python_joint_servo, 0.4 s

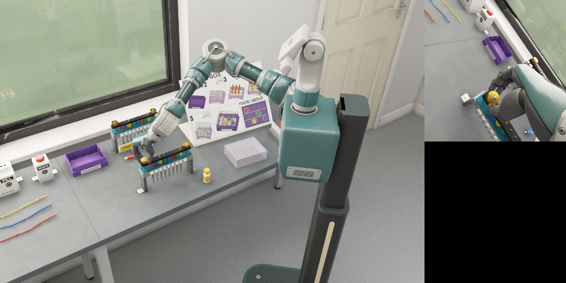R joints 106 24 -121 99 62 -68 104, 602 -47 152, 0 0 -100, 94 -33 0, 22, tips 10 27 124, 24 63 125, 5 65 125, -11 43 56, -22 42 51. Torso joints 702. Base. Camera 157 1113 1163, 13 -79 -61, -99 -16 1
arm.servo_j([1.857, 0.415, -2.111, 1.721, 1.086, -1.193, 1.815])
arm.gripper.move(0.022)
arm.move_thumb(0.010, 0.027, 0.124)
arm.move_index(0.024, 0.063, 0.125)
arm.move_middle(0.005, 0.065, 0.125)
arm.move_ring(-0.011, 0.043, 0.056)
arm.move_little(-0.022, 0.042, 0.051)
torso.move(0.702)
base.move(0.000, 0.000, 0.000)

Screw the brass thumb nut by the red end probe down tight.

arm.servo_j([1.857, 0.414, -2.111, 1.720, 1.088, -1.195, 1.817])
arm.gripper.move(0.036)
arm.move_thumb(0.014, 0.021, 0.124)
arm.move_index(0.023, 0.072, 0.125)
arm.move_middle(0.006, 0.071, 0.125)
arm.move_ring(-0.010, 0.040, 0.060)
arm.move_little(-0.021, 0.040, 0.054)
